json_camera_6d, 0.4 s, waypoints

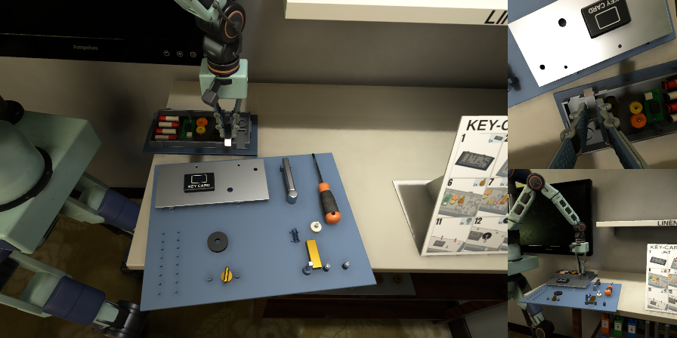R -64 -101 745, -2 58 81, -100 -3 -1, 15. Base. Camera 613, 3 -59 -81
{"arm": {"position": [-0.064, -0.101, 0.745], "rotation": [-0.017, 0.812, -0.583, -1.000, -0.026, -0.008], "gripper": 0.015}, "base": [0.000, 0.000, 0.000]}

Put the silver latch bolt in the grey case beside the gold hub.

{"arm": {"position": [-0.065, -0.098, 0.749], "rotation": [-0.015, 0.813, -0.582, -1.000, -0.024, -0.008], "gripper": 0.009}, "base": [0.000, 0.000, 0.000]}
